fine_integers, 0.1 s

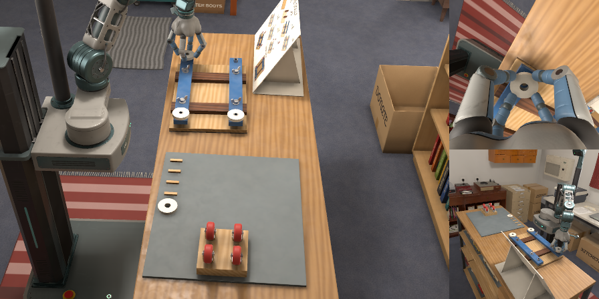R 348 470 87, 0 -1 -100, 98 -21 1, 50, tips 0 -34 157, 34 0 157, 0 35 157, -35 0 157. Base. Camera 496 -1451 1308, 0 75 -67, 100 2 2
34803,47004,8655,24338,19740,-19,5025,0,-3409,15705,3435,0,15720,0,3515,15713,-3493,0,15721,0,0,0

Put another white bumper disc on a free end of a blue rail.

34690,47000,8394,24336,19759,11,3576,0,-3087,15629,2863,0,15546,0,2948,15557,-2909,0,15554,3,0,3
